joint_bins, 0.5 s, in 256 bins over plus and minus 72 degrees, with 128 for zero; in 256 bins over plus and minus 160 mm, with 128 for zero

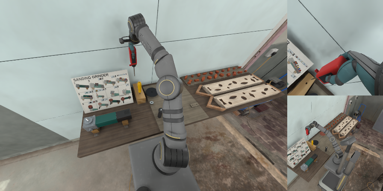R joints 19 41 61 39 131 -78 -164, 617 46 372, 0 0 -100, 100 1 0, 36, tips 13 15 104, 18 63 105, 3 63 105. Torso joints 586. Base. Camera 15 138 675, 63 -17 -76, -27 -96 0

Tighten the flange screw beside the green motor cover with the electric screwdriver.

130 105 130 166 136 134 158 66 128 128 128 128 128 128 128 128 128 128 128 128 128
